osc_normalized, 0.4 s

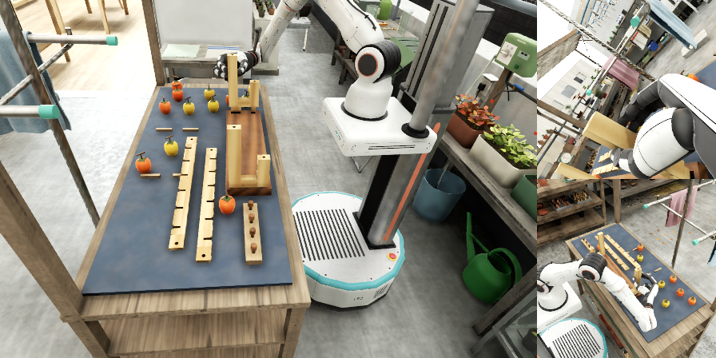R 532 -207 1011, 5 100 1, 100 -5 -6, 30, tips 21 38 177, 34 88 177, 9 90 177, -14 61 79, -31 59 72. Base. Camera 585 988 1484, -14 -75 -64, -99 14 6

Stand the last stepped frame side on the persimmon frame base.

[0.003, -0.002, -0.021, 0.001, 0.005, 0.003, 0.78, 0.000, 0.000, 0.000, 0.000, 0.000, 0.000, 0.000, 0.000, 0.000, 0.000, 0.000, 0.000, 0.000, 0.000, 0.000, 0.000, 0.000, 0.000]
